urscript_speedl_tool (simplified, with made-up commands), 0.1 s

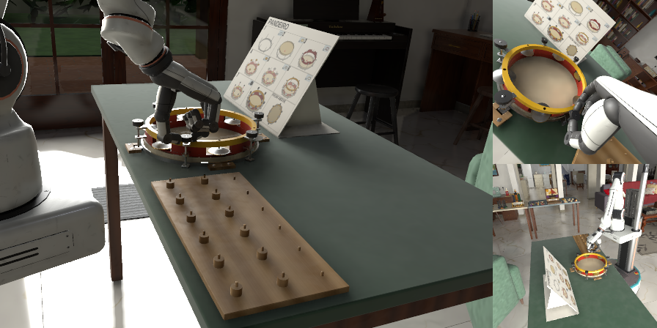R -105 370 995, 0 100 0, 82 0 58, 10, tips 24 42 155, 25 86 157, 9 61 105, -14 57 94, -30 55 84. Base. Camera 426, 2 38 92, 100 -6 0

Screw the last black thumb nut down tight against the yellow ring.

speedl(in_tool([0.000, 0.000, 0.000, 0.00, 0.00, 0.00]), a=5)
rq_move(255)
set_thumb([0.005, 0.032, -0.011])
set_index([0.007, -0.033, -0.013])
set_middle([0.001, -0.002, -0.029])
set_ring([0.000, 0.000, -0.021])
set_little([0.005, -0.005, -0.026])
set_base([0.000, 0.000, 0.00])
